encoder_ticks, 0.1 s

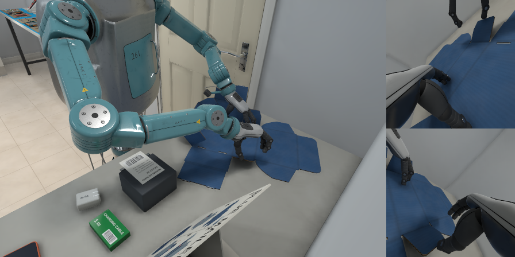R joints 56 43 -70 94 37 -34 30, 574 -148 70, 26 15 -96, 82 49 29, 60, tips 10 7 124, 21 83 125, 4 83 125. L joints 56 28 -80 98 22 -64 61, 498 66 15, 4 0 -100, -96 28 -4, 96, tips 15 13 123, 21 -106 124, 4 -107 125. Torso joints 361. Base. Camera 550 -751 555, -23 78 -58, 95 30 3
2683,2536,1255,3115,2471,1665,2393,60,10,7,124,21,83,125,4,83,125,2689,2370,1141,3167,2295,1317,2743,96,15,13,123,21,-106,124,4,-107,125,361,0,0,2048

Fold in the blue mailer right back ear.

2696,2543,1260,3133,2488,1648,2394,54,19,13,124,21,83,125,4,83,125,2681,2365,1136,3149,2296,1329,2742,89,19,2,125,21,-106,125,5,-104,127,361,0,0,2048
